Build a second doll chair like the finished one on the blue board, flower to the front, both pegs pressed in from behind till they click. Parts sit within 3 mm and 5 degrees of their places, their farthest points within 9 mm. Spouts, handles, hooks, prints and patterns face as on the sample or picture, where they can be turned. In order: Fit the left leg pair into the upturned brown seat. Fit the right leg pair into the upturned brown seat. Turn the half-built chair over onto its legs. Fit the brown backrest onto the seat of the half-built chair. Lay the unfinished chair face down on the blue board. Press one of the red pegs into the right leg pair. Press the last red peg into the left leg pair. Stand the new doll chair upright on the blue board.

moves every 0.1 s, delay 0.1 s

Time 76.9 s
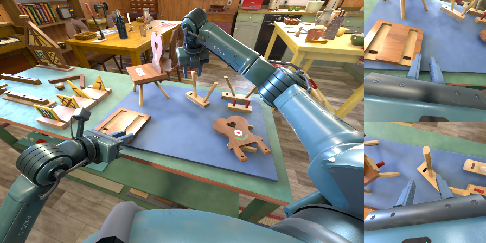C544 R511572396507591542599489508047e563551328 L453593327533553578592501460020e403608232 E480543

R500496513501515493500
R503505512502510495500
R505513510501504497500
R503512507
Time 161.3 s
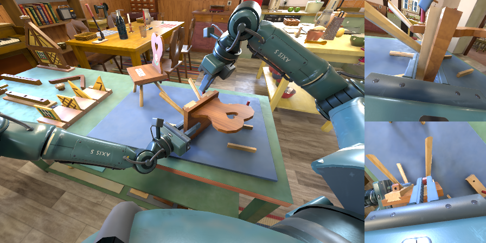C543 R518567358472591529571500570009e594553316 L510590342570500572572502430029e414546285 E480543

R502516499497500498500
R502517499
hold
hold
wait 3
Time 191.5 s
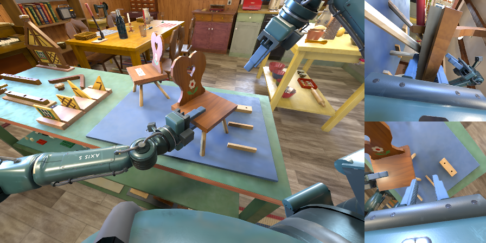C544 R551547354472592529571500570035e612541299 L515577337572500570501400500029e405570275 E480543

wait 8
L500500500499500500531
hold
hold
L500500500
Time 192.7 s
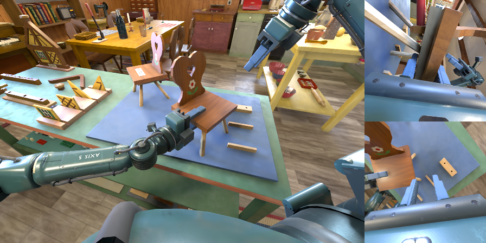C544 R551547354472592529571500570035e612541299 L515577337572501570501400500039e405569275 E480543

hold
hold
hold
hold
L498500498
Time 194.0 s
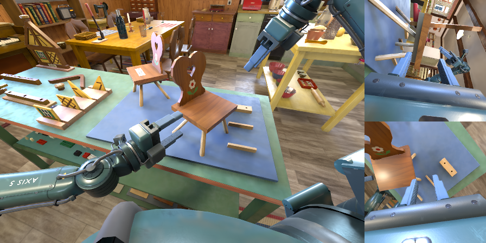C544 R551547354472592529571500570035e612541299 L496571319572501570501400500060e386565261 E480543

L495489495e494491496
Le499498499
hold
hold
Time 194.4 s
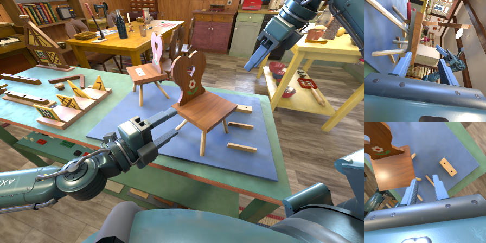C544 R551547354472592529571500570035e612541299 L494567317572501570501400500060e383560259 E480543

hold
hold
hold
hold
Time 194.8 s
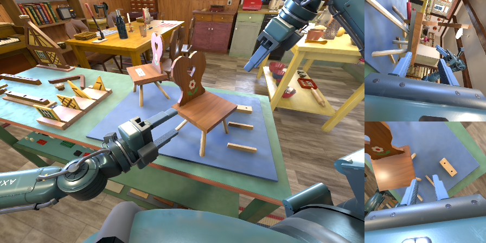C544 R551547354472592529571500570035e612541299 L494567317572501570501400500060e383560259 E480543

hold
hold
hold
hold
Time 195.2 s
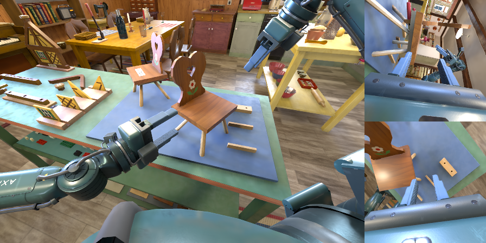C544 R551547354472592529571500570035e612541299 L494567317572501570501400500060e383560259 E480543

done
